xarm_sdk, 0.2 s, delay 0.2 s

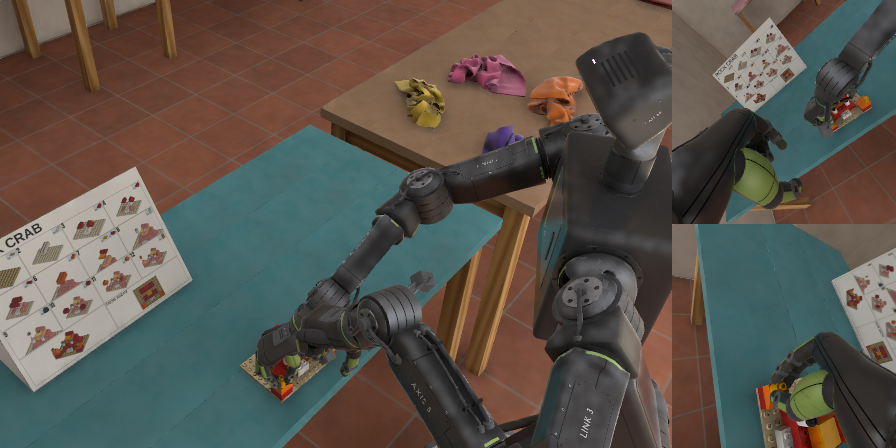R 530 162 67, -6 -3 -100, 92 40 -7, 6, tips 15 34 124, 24 54 125, 6 57 125, -10 43 56, -22 42 51. L 400 289 338, 0 -1 -100, -88 47 0, 25, tips 14 -19 124, 15 -75 125, 6 -43 74, -10 -40 66, -21 -39 60. Base. Camera 257 917 1164, 17 -74 -65, -97 -26 4
right.set_servo_cartesian([529.5, 162.5, 66.5, -176.1, 0.4, 113.4])
right.set_gripper_position(53)
right.move_thumb(14.7, 34.4, 124.5)
right.move_index(23.9, 53.7, 125.3)
right.move_middle(5.7, 57.0, 125.0)
right.move_ring(-10.0, 43.2, 55.8)
right.move_little(-21.8, 41.6, 51.3)
left.set_servo_cartesian([399.7, 289.1, 338.2, -179.8, -0.4, -117.9])
left.set_gripper_position(224)
left.move_thumb(14.4, -18.9, 124.2)
left.move_index(14.8, -74.9, 125.2)
left.move_middle(6.0, -43.5, 74.0)
left.move_ring(-9.6, -40.5, 65.6)
left.move_little(-21.3, -39.1, 59.6)
base.move(0.0, 0.0, 0.0)

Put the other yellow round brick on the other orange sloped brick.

right.set_servo_cartesian([530.9, 162.0, 67.5, -176.0, 0.3, 113.4])
right.set_gripper_position(0)
right.move_thumb(16.4, 52.9, 118.3)
right.move_index(21.4, 44.3, 121.5)
right.move_middle(6.0, 47.7, 121.5)
right.move_ring(-10.2, 43.5, 55.6)
right.move_little(-21.1, 40.7, 52.1)
left.set_servo_cartesian([400.5, 289.3, 339.3, -179.8, -0.4, -117.9])
left.set_gripper_position(221)
left.move_thumb(14.5, -19.1, 124.3)
left.move_index(14.7, -74.5, 125.1)
left.move_middle(5.8, -44.0, 73.5)
left.move_ring(-9.6, -40.4, 65.6)
left.move_little(-21.2, -39.1, 58.9)
base.move(0.2, 0.0, 0.0)
